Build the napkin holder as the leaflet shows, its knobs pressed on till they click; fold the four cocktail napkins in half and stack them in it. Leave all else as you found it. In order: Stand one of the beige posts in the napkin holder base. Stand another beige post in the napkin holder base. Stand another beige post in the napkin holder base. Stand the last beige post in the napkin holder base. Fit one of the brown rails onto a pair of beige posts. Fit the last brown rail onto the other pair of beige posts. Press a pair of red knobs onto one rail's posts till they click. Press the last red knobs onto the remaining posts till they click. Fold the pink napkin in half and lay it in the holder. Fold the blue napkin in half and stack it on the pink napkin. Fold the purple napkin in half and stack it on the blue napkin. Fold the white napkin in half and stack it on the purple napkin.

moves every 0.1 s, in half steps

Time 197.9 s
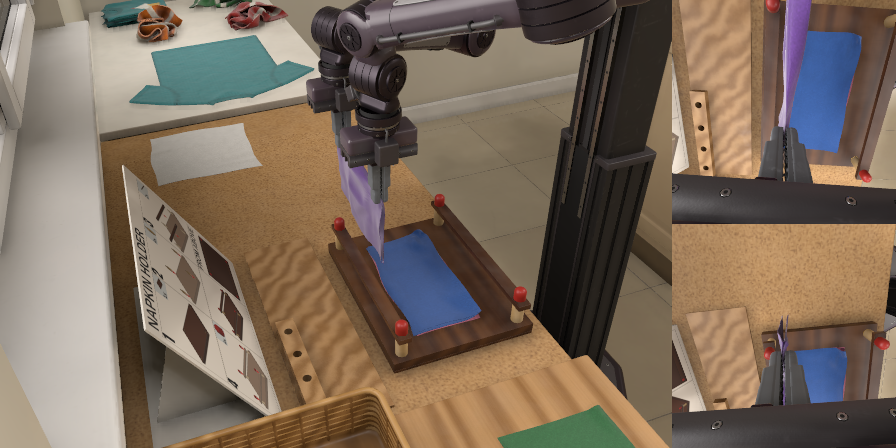C535 R499647524500600499595500530002e564616585 L513646475499600501595500530002e559550428

B499544500
B500540500
B500535500
B500530500
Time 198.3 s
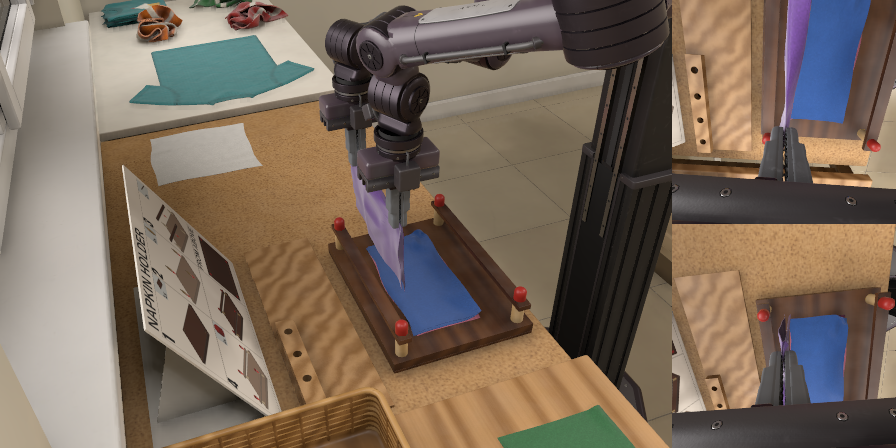C535 R504647509500600499595500530002e570616568 L518646460499600501595501530002e565550411

B500524500
B500519500
B500513500
B500507500
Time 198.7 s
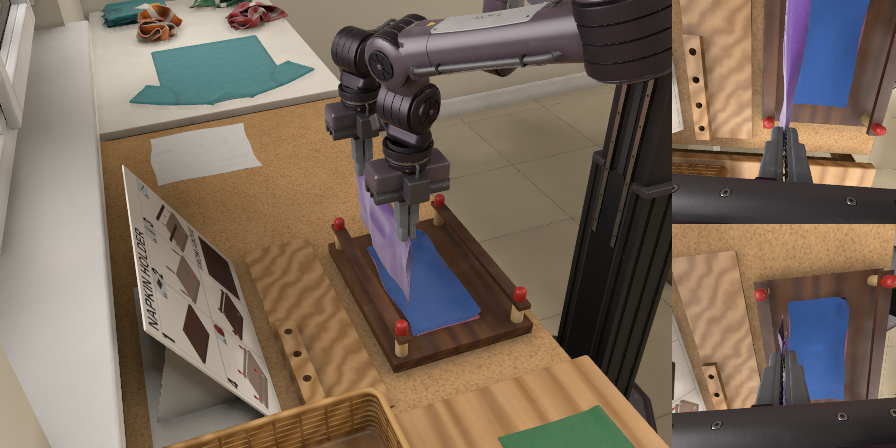C535 R507647501500600499595500530002e573616559 L521646452499600501595500530002e567550403

hold
hold
hold
hold
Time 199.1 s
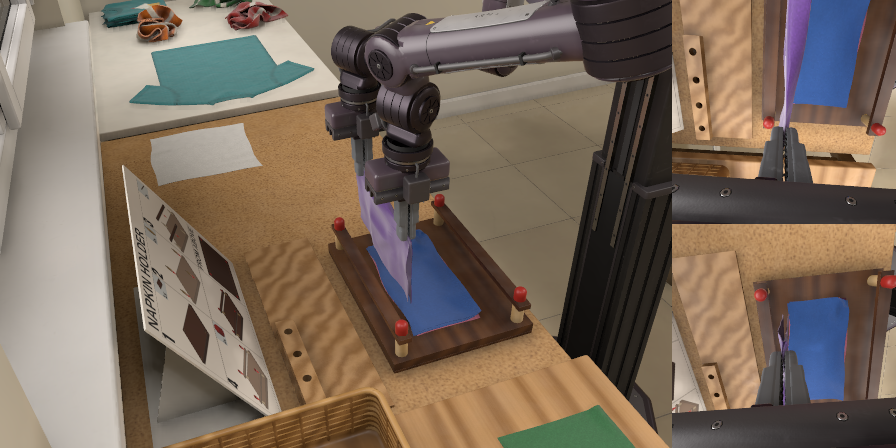C535 R506647501501600499595500530002e573616559 L521646452499600500595500530002e568550402

hold
hold
L502498502
hold
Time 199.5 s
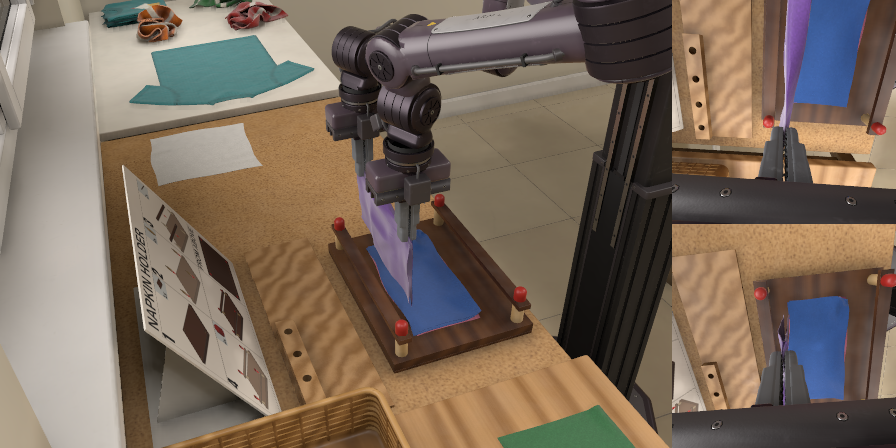C535 R507647501500600499595500530002e573616559 L521646452499600501595500530002e568550402

hold
hold
R500508502 L502508502
R498518502 L502518502
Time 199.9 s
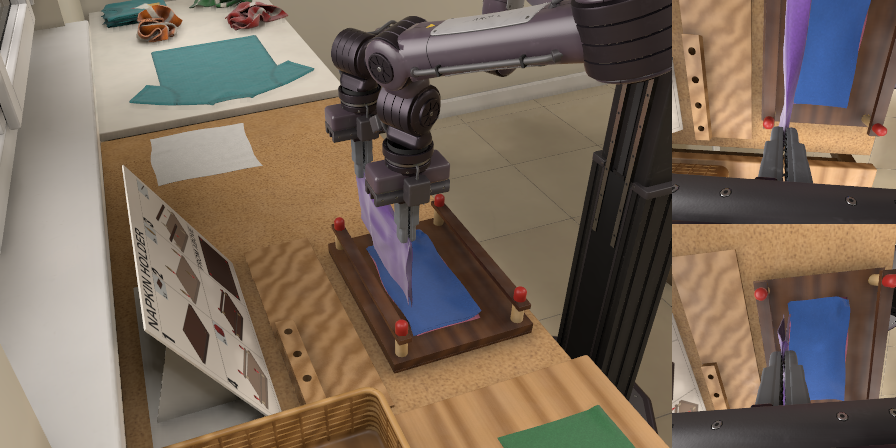C535 R506648501501600499595500530002e573616559 L521648452499600501595500530002e568550402

R496528504 L502528502
R496536502 L500536502500498500500
R498544502 L500544504
R498548504502498502500 L502550504498498500500
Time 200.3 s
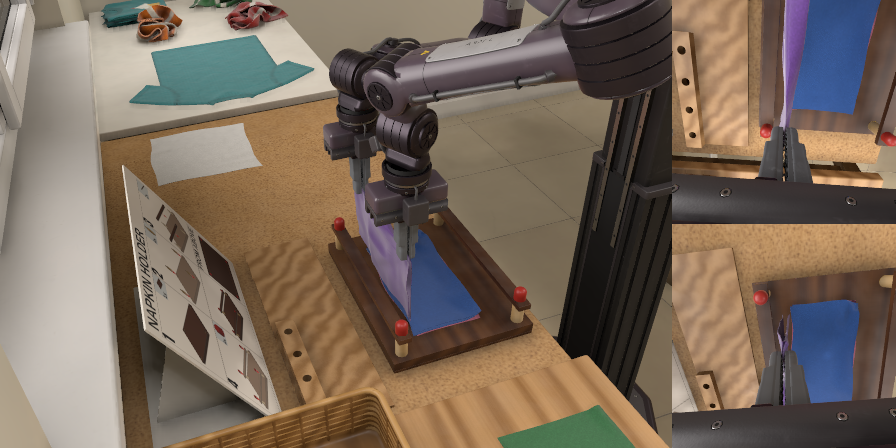C535 R505657501501600499595500531002e574616559 L521657452500600500595500531002e567554404

R500548504 L502550504498498502500
R504546504500498504500 L504550504
R516544506498500508500 L514546506498500508500
R526540509496500512500 L526540511496500514500
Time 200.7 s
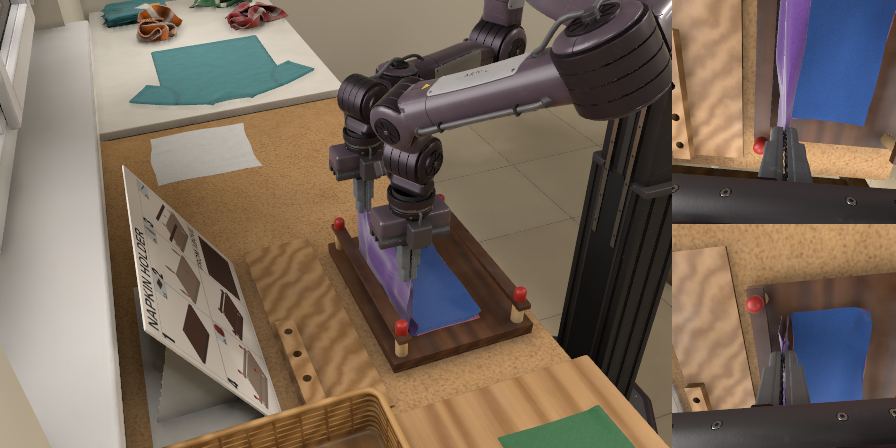C535 R507668502496600499595504531002e575616563 L522668453496600499595504531002e567560406

R536532513496500514500 L536534513496500514500e514518494
R540528515496500514500 L540530515498500512500e514516494
R540530513496500512500 L540528515498500512500e516518494
R538530513496500512500 L540528515498500512500e516518494
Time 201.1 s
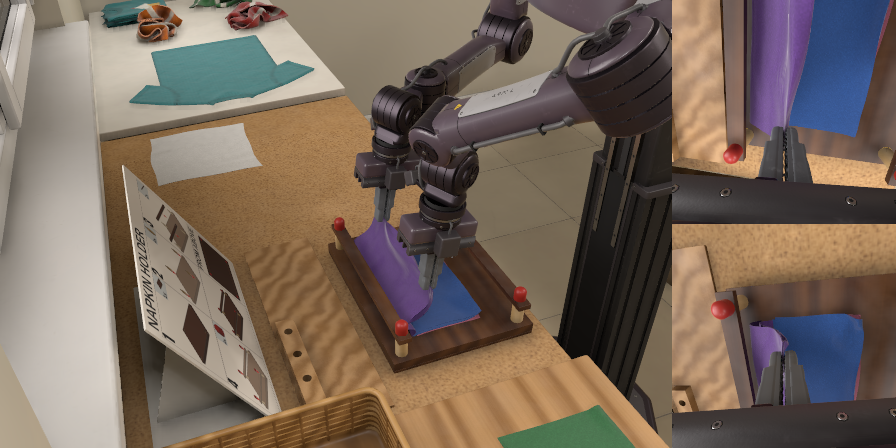C535 R515675504486599496594514531002e581616575 L531675456486599496594514531002e570564404

R536528513496500512500 L540528515498500512500e514518496
R538528513496500510500 L540530513496500512500
R540528513496500512500 L540528515496500512500
R540530513496500512500 L542528515498500512500
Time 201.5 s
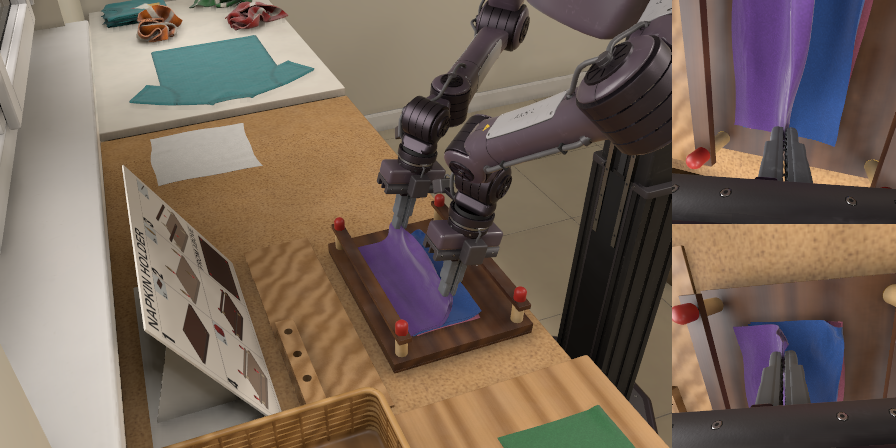C535 R524682507477597493592524530002e582614586 L539682459478597493592523531002e574569404

R538530515496500512500 L542528515498500512500
R538528513498500512500e479486537 L540528515498500512500
R534526513498500510500e477488529 L534524511496500512500
R528522511498500508500 L530520509498500510500
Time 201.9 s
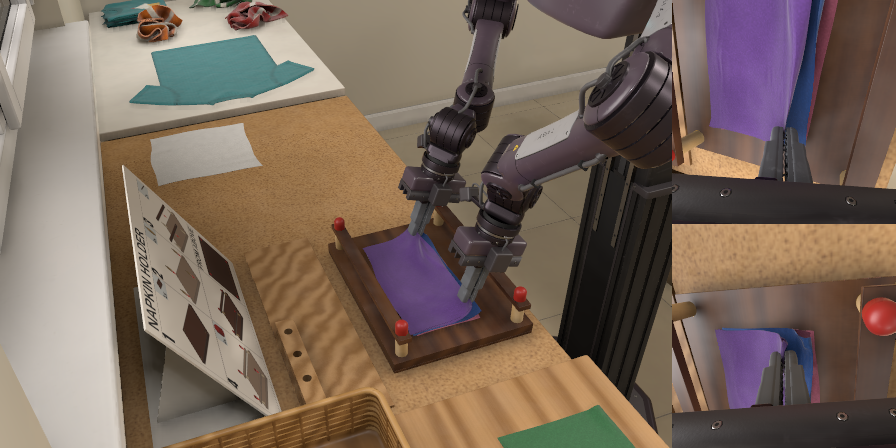C535 R531688510470595491590532530002e578611595 L547688461469595491590532530002e576574404

R522516507498500506500 L522516509498500506500e512518502
R516508504 L516510506498500504500e516518500
R508504504500498502500 L508504502
hold
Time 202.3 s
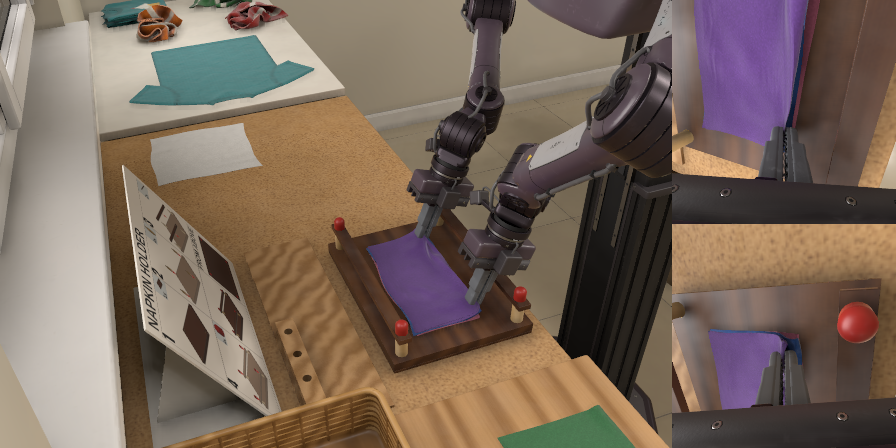C535 R534690511467594490589534530002e577610597 L550690462467594490589534530002e578577405

hold
hold
hold
R504498500
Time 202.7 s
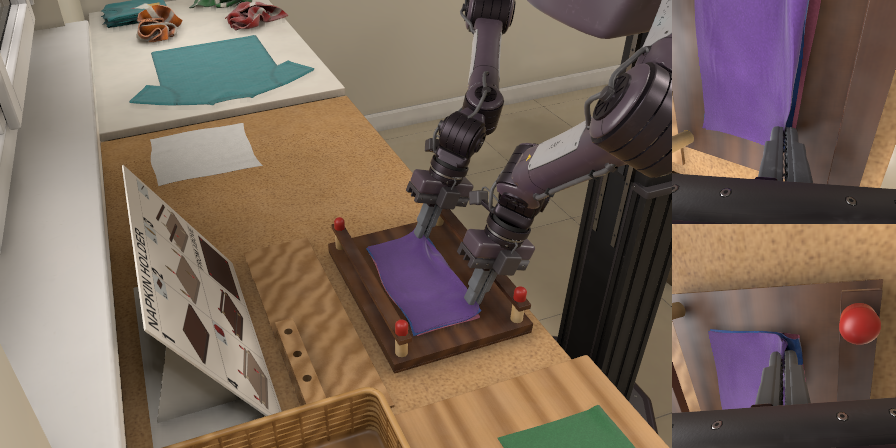C535 R533690511467594490589534530002e577610597 L550690462467594490589534530002e578576405

R504498498
hold
hold
hold
R502498502500502500513 L502500502500500500513
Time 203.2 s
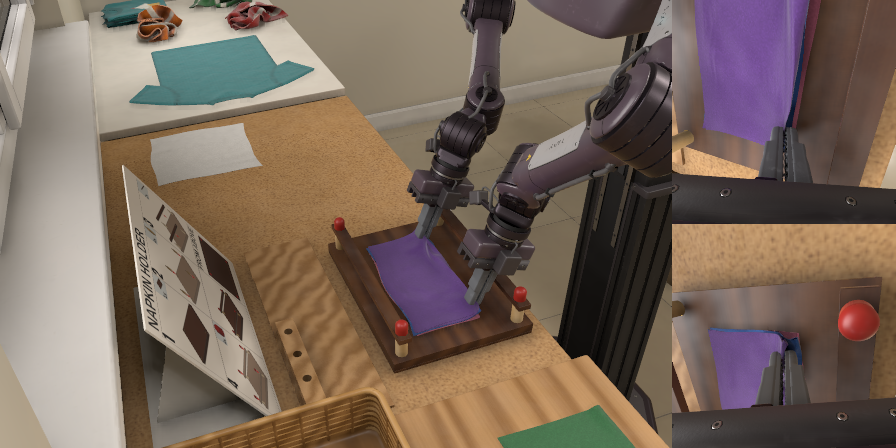C535 R534690510467594490589534530002e577610597 L550690462467594490589534530002e578576405

hold
R502500500
L502498500
hold
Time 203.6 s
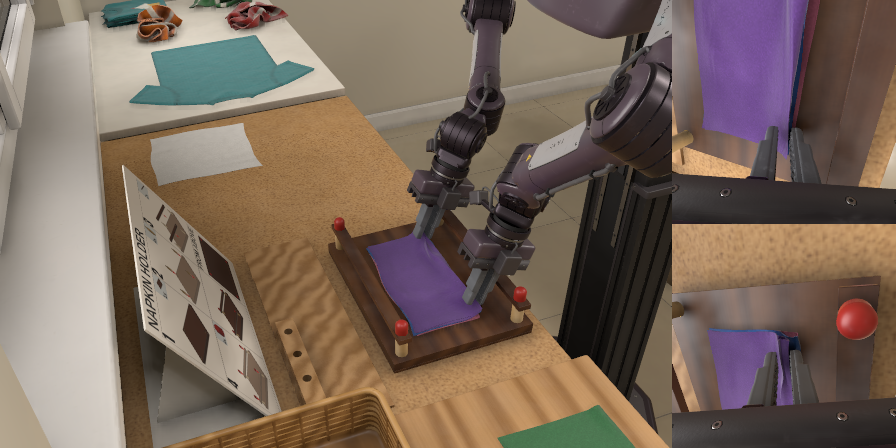C535 R534690510467594491589534530015e577610596 L550690462467594490589534530015e578577405

hold
R502498502 L504498502
R506496504 L506496504
R510492504 L510494504
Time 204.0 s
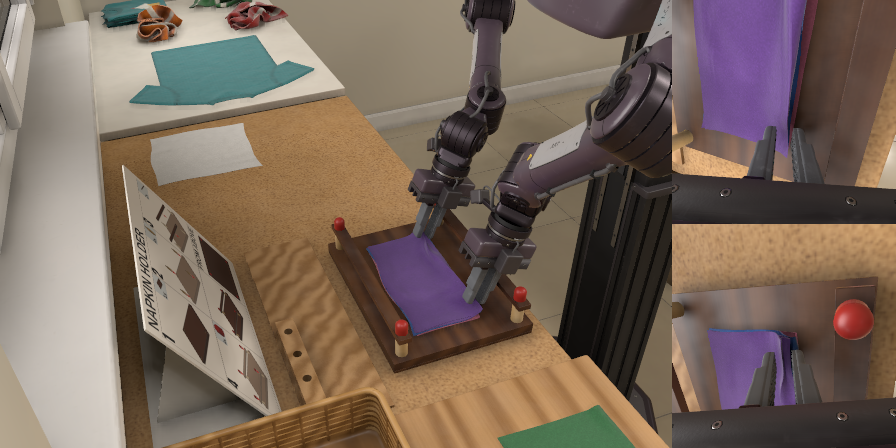C535 R535690511467594491589534530015e577610597 L551690463467594490589534530015e578577404

R512490504 L512490504
R512484502 L512486504
R510480502500500498500 L508480502502500498500
R502466500502500490506 L500466500504500490506
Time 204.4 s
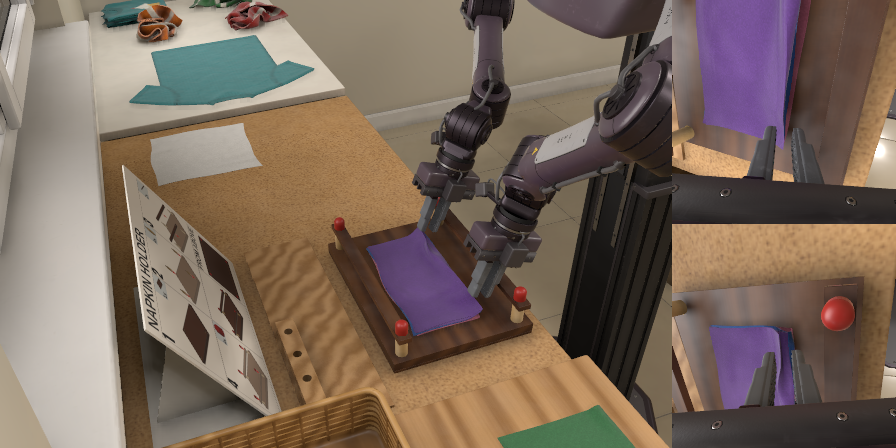C535 R536686511469595491590532530015e577609598 L553686463469595491590532530015e580575403

R492448496507500476500 L492448500507500476500
R484440494509500468525 L484438496509500468525e496480492
R476444495511500468500 L476440489509500466500
R472452495509500470532 L474448491507500470517
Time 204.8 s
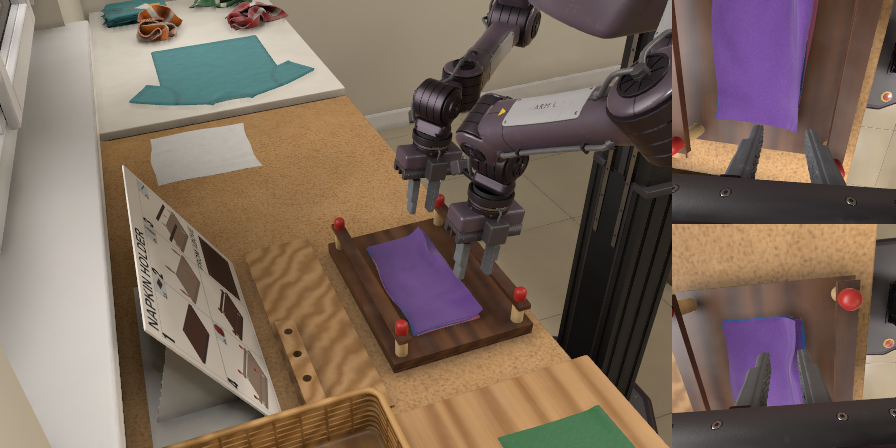C535 R532673510491600497595509531033e588613588 L548673462491600498594510531046e580571400

R476466495507500478500 L478462493505500476500
R486480498504500486500 L486476496502500486500
L494490500500500494500
hold
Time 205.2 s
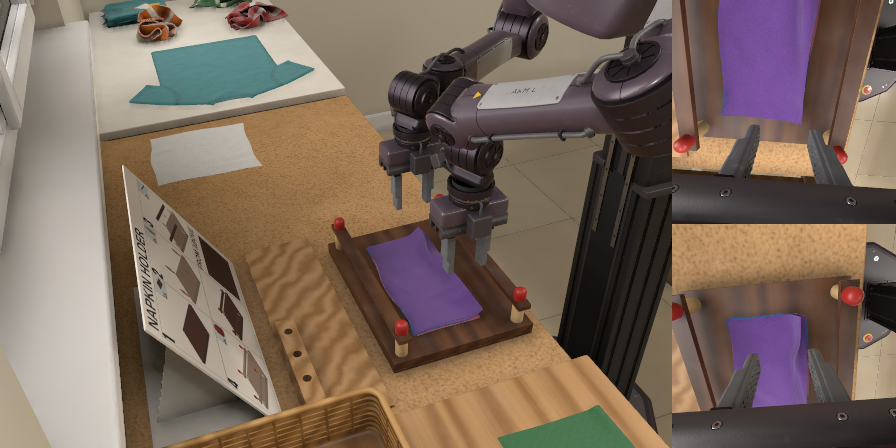C535 R529670509501600500595500531047e589615577 L545669461500600500595500532047e576568401

L502498504
hold
hold
hold
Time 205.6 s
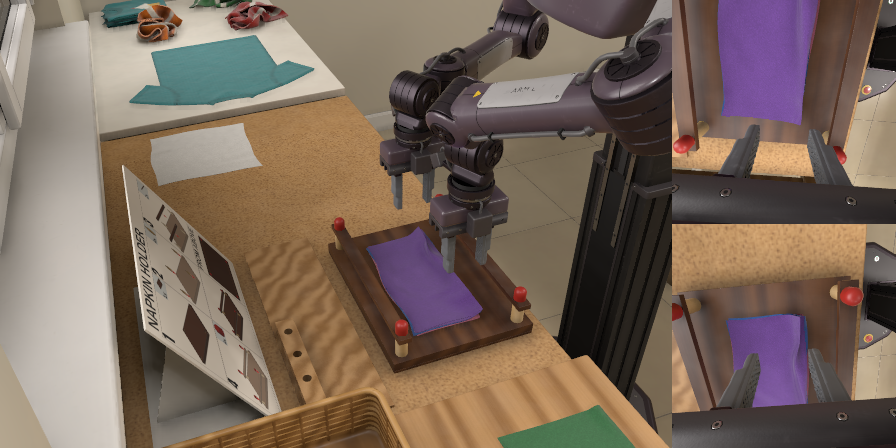C535 R529670509500600500595500531047e589615577 L545669461500600500595500532047e576568402

R498500502 L500500500
hold
hold
hold
B501498499
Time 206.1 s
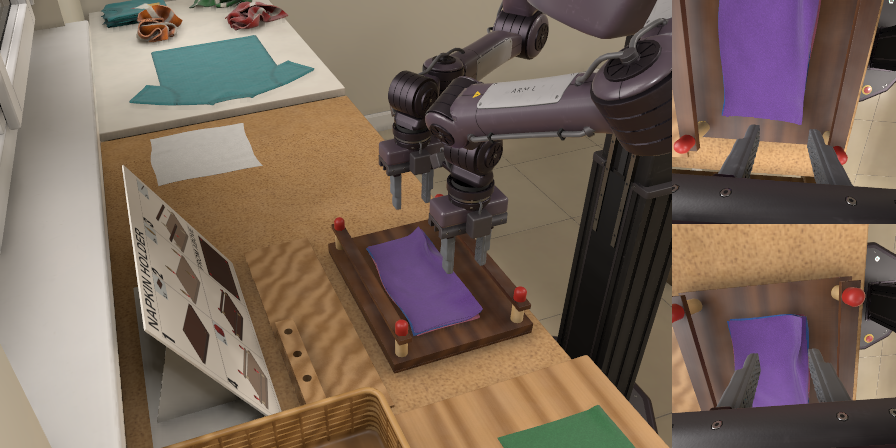C535 R529670509500600500595500531047e589615577 L545669461500600500595500532047e576568402

B503493498
B507485495
B510477492
B514470490
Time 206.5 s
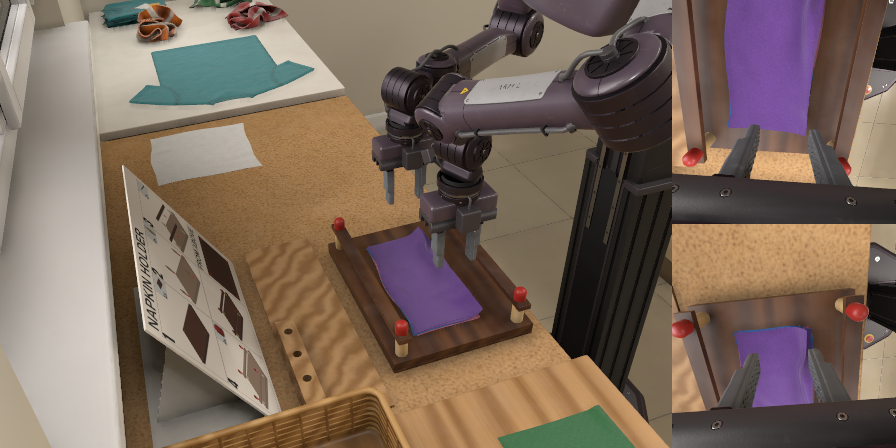C535 R524670515500600500595500530047e586615582 L540669466500600500595500530047e570568407

B517463488
B519457486
B521452485
B523447483
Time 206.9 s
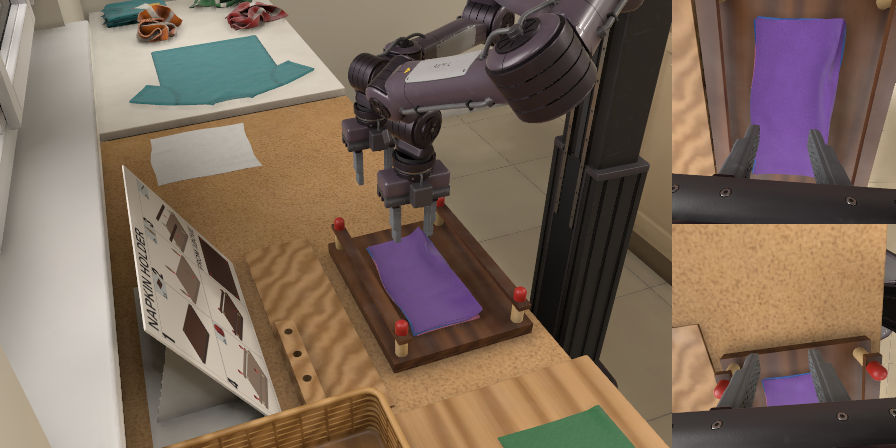C535 R510670534500600500597500526047e575615599 L524669485500600500597500526047e551568425

B525443481
B526441480
B527439480
B528438480
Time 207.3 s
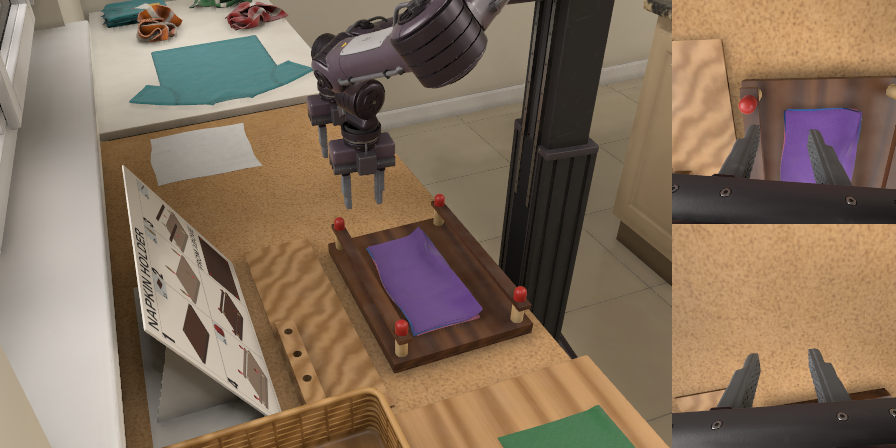C535 R495670559500600500598500521047e561615623 L506669509500600500598500521047e527568451

B528438480
B527439480
B526441481
B524444481
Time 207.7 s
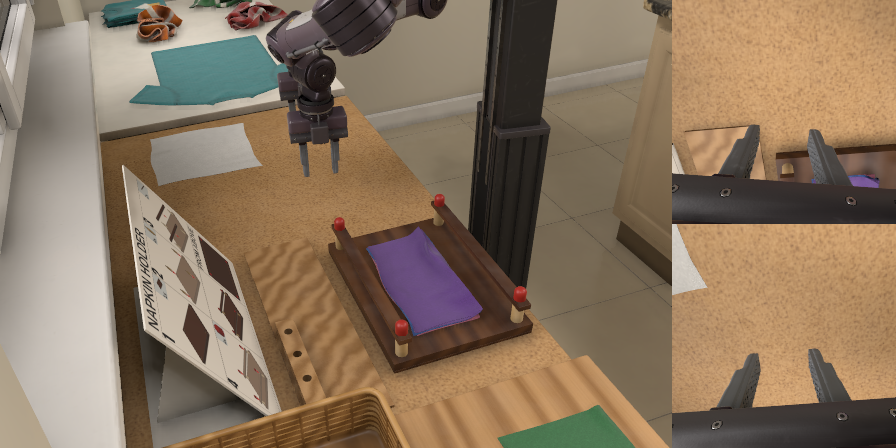C535 R476670593500600500599500514047e548615649 L483669543500600500599500514047e503568479

B522448483
B521453484
B519459486
B516465489
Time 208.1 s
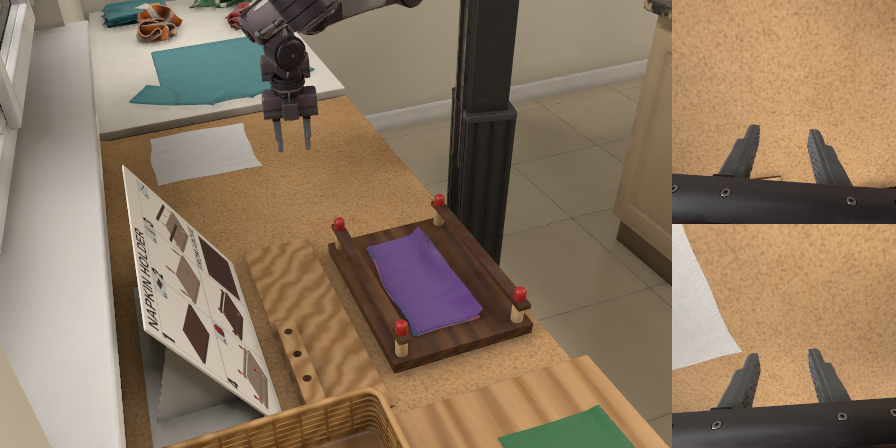C535 R464670618500600499600500509047e539615670 L470669567500600499600500509047e486568502

B513471491
R504498496 B510479493
B506486495
hold
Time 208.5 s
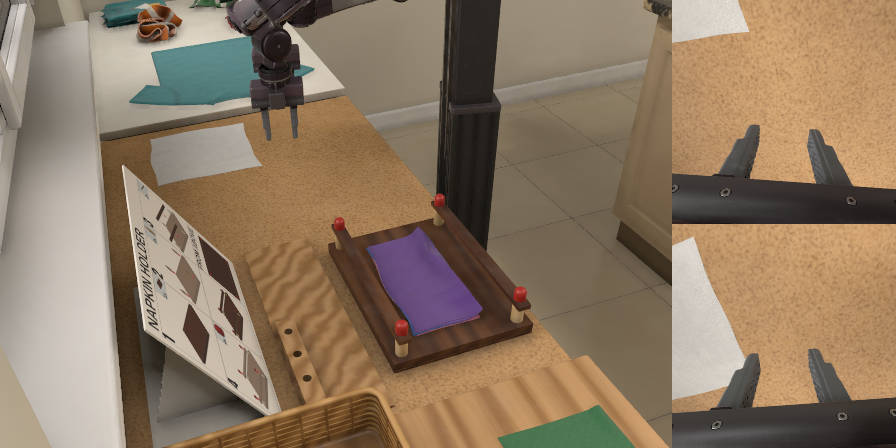C535 R459670630500600499600500506047e535615680 L463669579500600499600500507047e478568513

hold
hold
hold
hold
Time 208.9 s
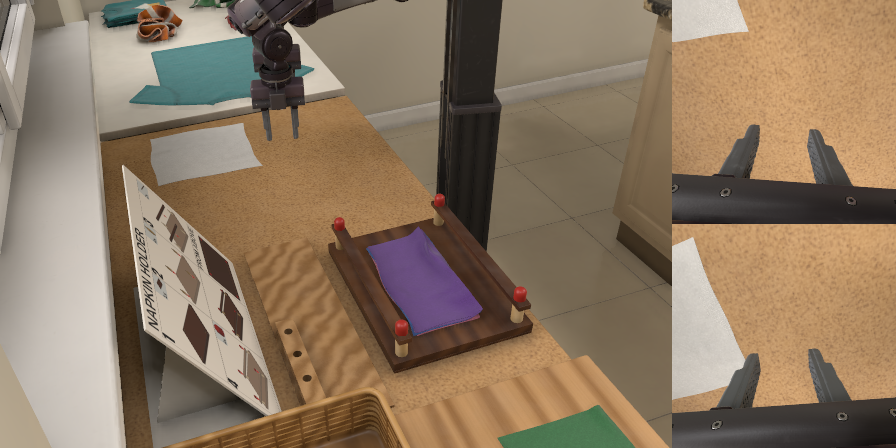C535 R460670629500600500600500506047e535615680 L464669578500600500600500507047e479568513

hold
hold
hold
hold
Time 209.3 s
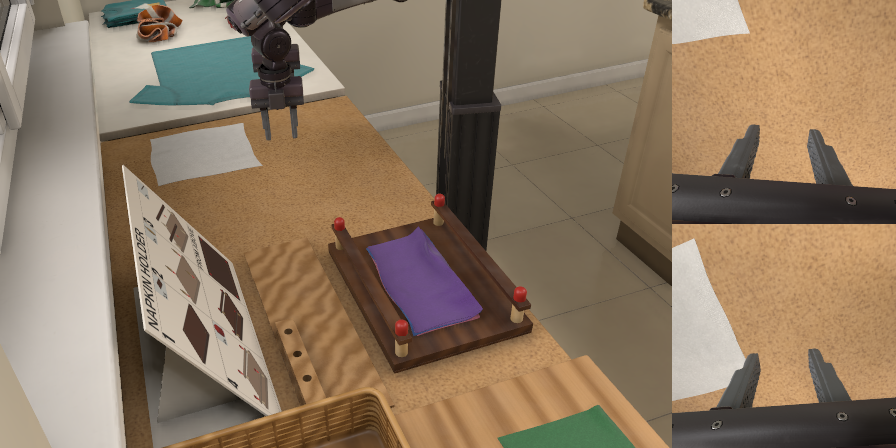C535 R459670629500600500600500506047e535615680 L463669579500600500600500507047e478568513

hold
R502506500e498508496 L502506500e500508502
R500522502e498522496 L502520502e500522502
R502536502e498536498 L502536502e498536502
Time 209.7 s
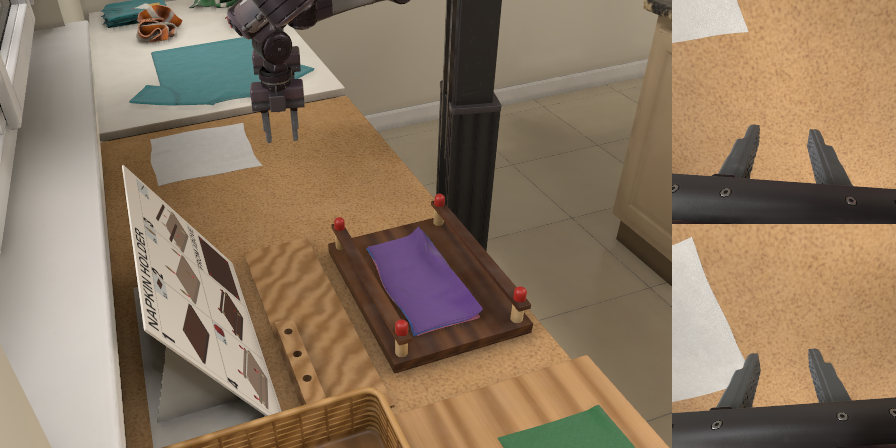C535 R459672629500600500600500506047e535617680 L464671579500600500600500507047e478571513

R502546500e498542498 L500548502e500544502
R502548500e498542498 L500548500e500544502
R502542502e498540496 L502542500e500542502
R502538502e498540498 L502536502e500540500
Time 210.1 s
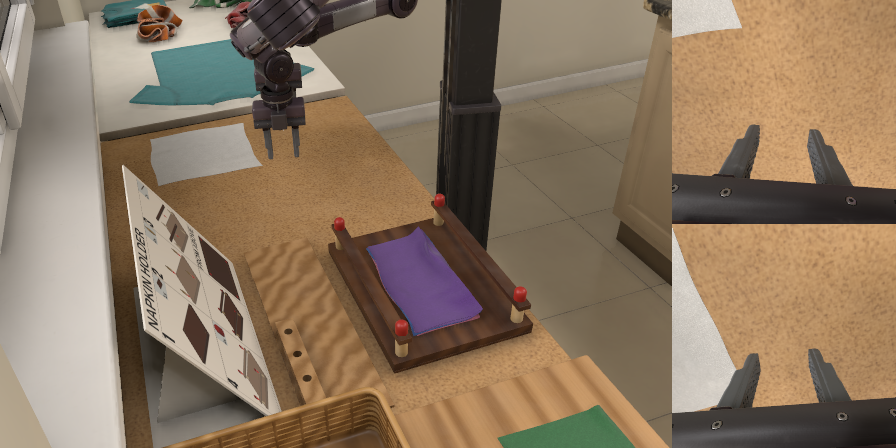C535 R460683629500600500600500507047e535627680 L463682579500600500600500507047e479580514

R502536500e498540498 L502534502e498538500
R500526500e496540498 L502526502e498534498
R500510502e496524498 L502512500
hold
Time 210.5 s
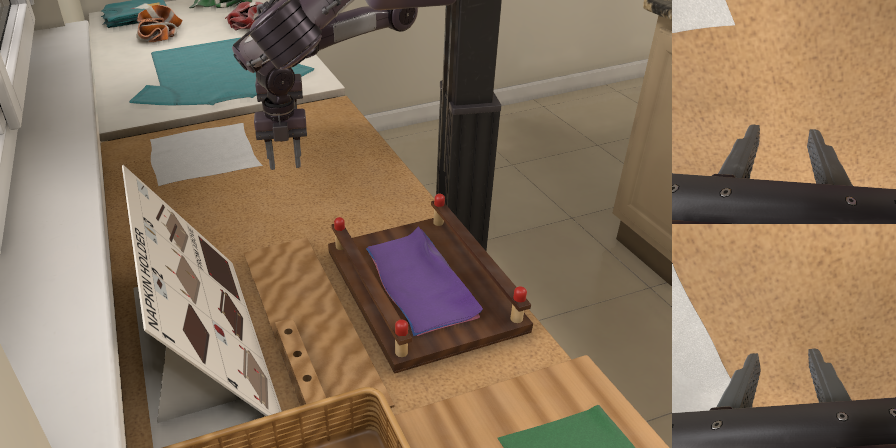C535 R459688629500600500600500506047e535634680 L463688579500600500600500507047e479587513

hold
hold
L502500502
R500500502 L500500502
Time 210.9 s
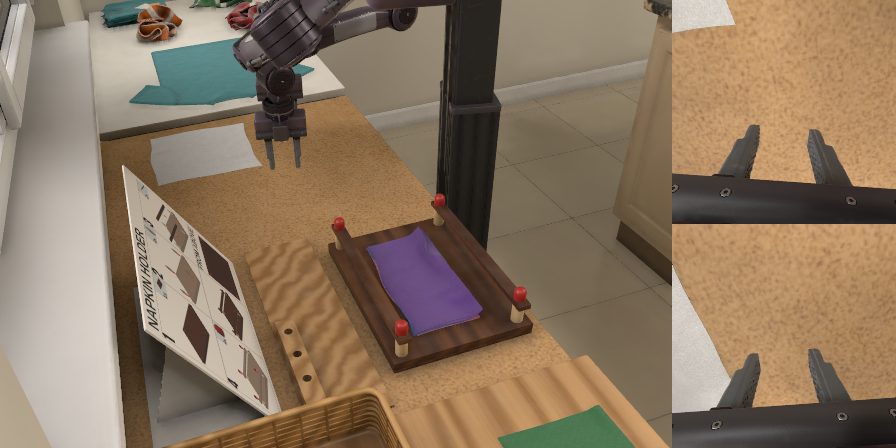C535 R459688629500600500600500506047e535634680 L463688579500600500600500507047e479587513

R488500506500498500500 L490500506500498500500
R474500509500496500500 L478498511500496500500
R458500515500494500500 L463498519500494500500
R443500520500494500500 L451500525500494500500
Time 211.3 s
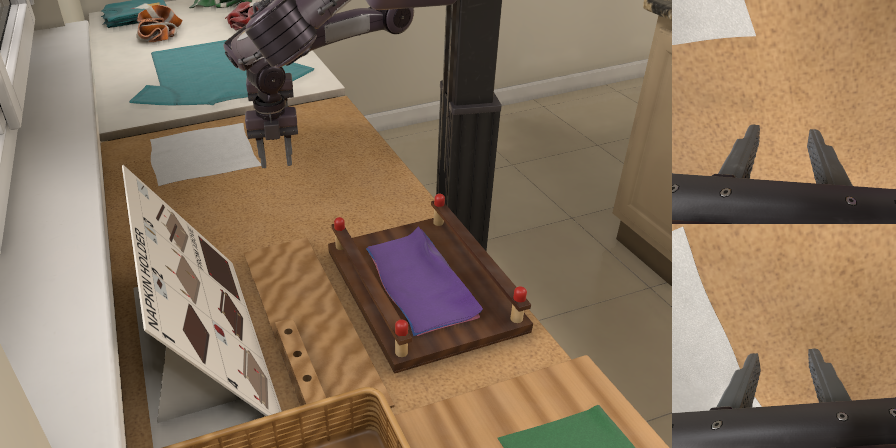C535 R454689631500600500600500509047e532635677 L458688581500600500600500510047e476588516

R431500524500492500500 L439502526500492500500
R425500528500490502500 L435502528500490500500
R423502528500490502500 L437502530500490500500
R425502526500490500500 L437500530500490502500
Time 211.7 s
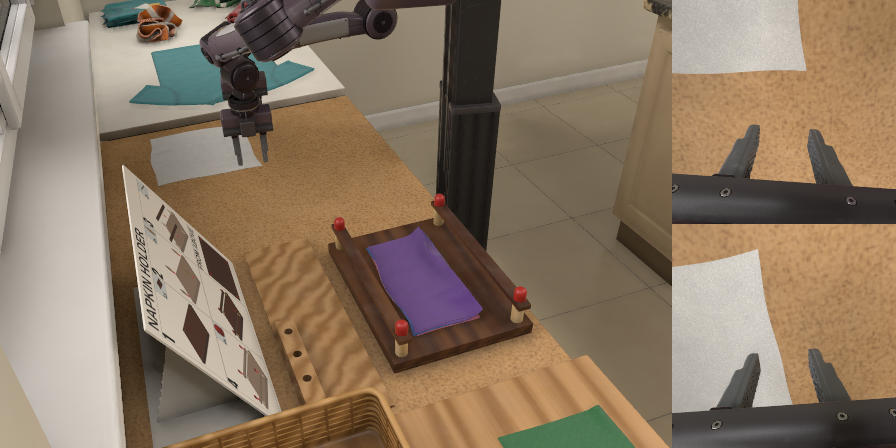C535 R437689637500600500599500516047e521635671 L444689587500600500599500516047e471589526

R427502526500490500500 L439502528500490502500
R427504526500490502500 L441504526500490502500e474498553
R429506526500490502500 L443506524500490500500
R431506524500490502500 L445506524500490500500
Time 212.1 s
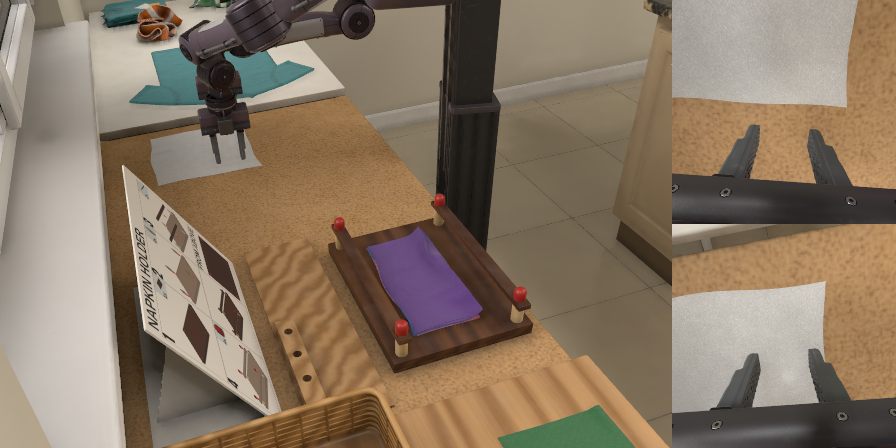C535 R418691643500600500597500525047e508633667 L428690593500600500597500525047e466589537

R433508522500492502500 L447510525500490502500
R435510522500494500500 L449514523500492502500
R445518520500496500500 L459522519
R456526517 L468530515
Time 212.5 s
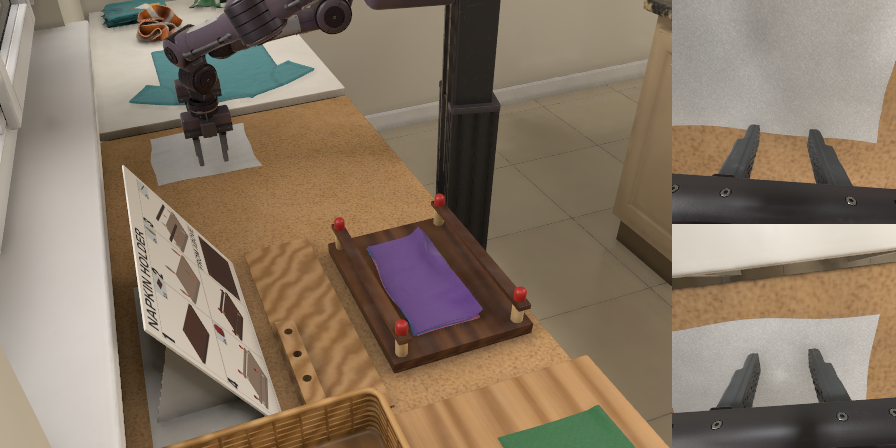C535 R404695648501600500596499529047e494628666 L418695598500600500596500530047e463590549

R468526511 L478526511
R480518507 L486518508
R492512504 L494514504
R500512502 L500512500
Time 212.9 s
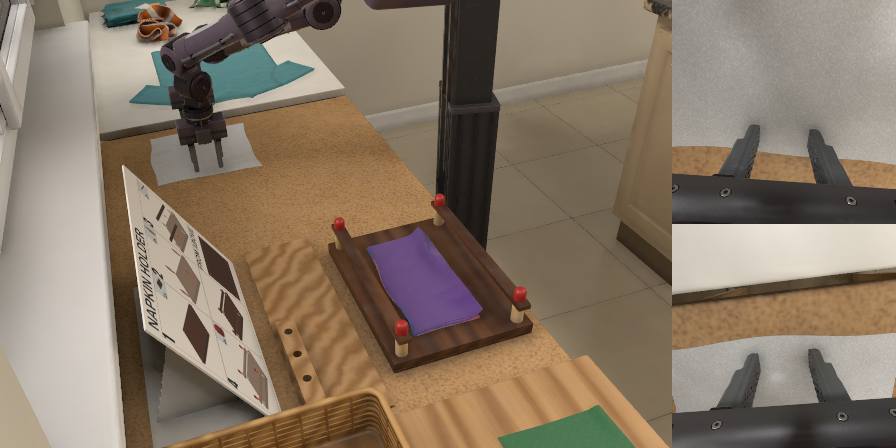C535 R400699649500600500596500529047e488625666 L414699600500600500596500529047e463593558

R504510500 L504508498
R504506500 L504506498
hold
hold
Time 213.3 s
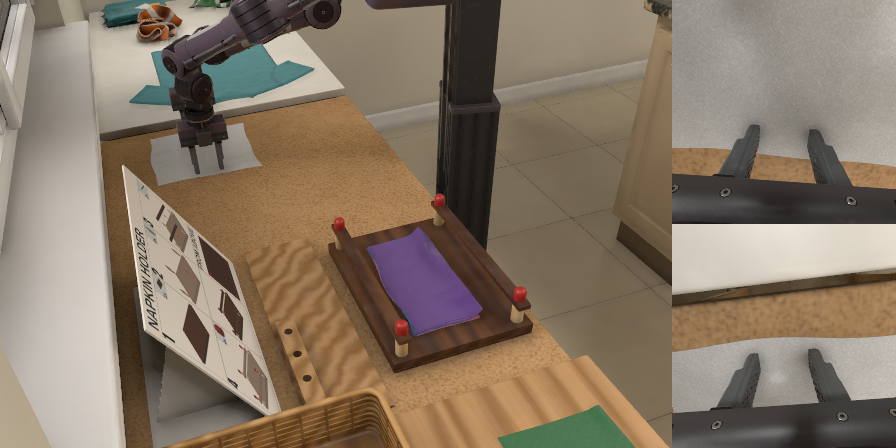C535 R400700649500600500596500529047e487625666 L414700600500600500596500529047e464593558

R502504500500500500493 L502502500500500500493
hold
hold
R502504500500500500504 L502502498500500500504
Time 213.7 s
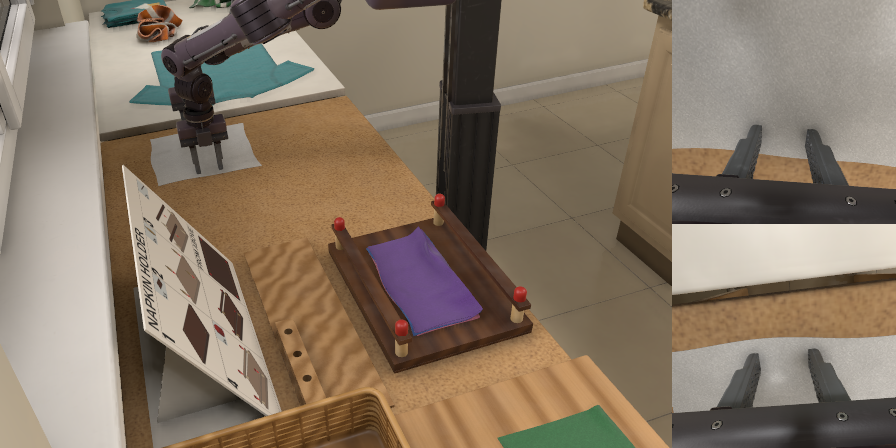C535 R400700649500600500596500529047e487625666 L414700600500600500596500529043e464593559

hold
R504504500
R504504500500500500494 L502502498500500500495
hold
L502502498500500500494
hold
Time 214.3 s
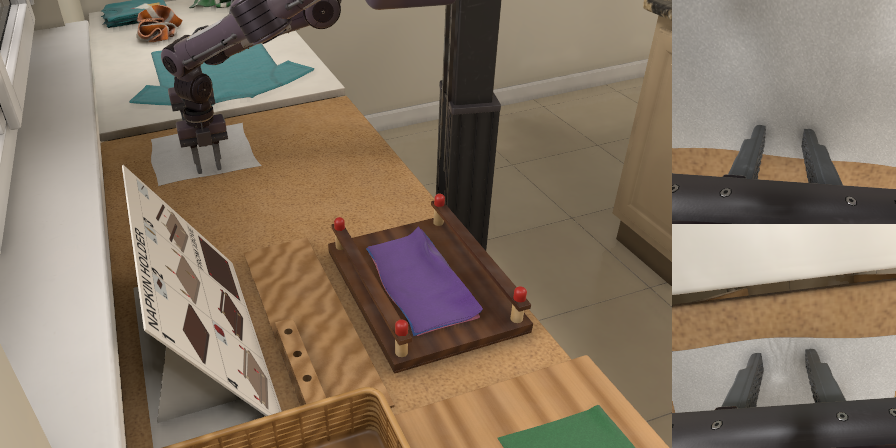C535 R400700649500600500596500529041e487625666 L414700600500600500596500529036e464593559

hold
hold
R504504500498500500495 L504502498500500500495
hold
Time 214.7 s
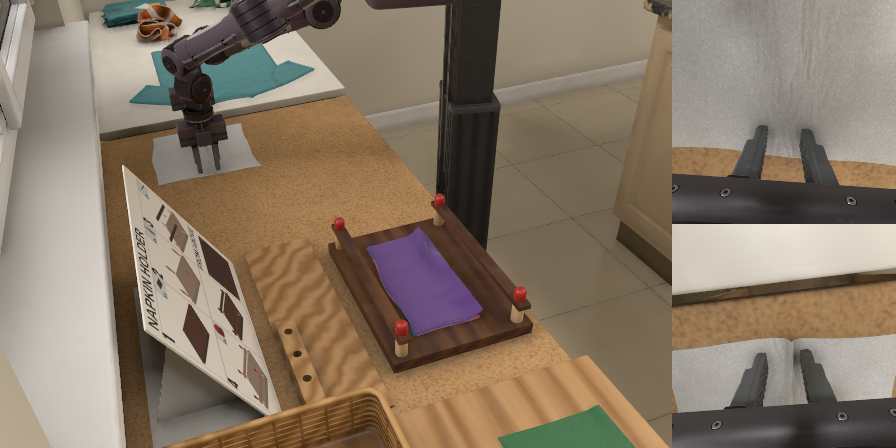C535 R400700649500600500596500529031e487625666 L414700600500600500596500529032e464593559

R504504500500500500500
R504504500500500500494 L504502500500500500494
hold
R504504500500500500494 L502502498500500500494
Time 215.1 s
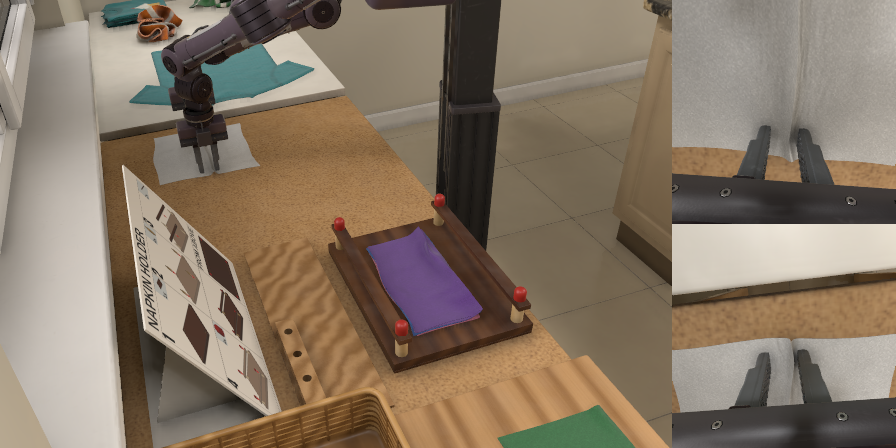C535 R400700649500600499596500529026e487625666 L414700600500600500596500529026e464593559

hold
hold
R502504500500500500494 L502502498500498500495
hold
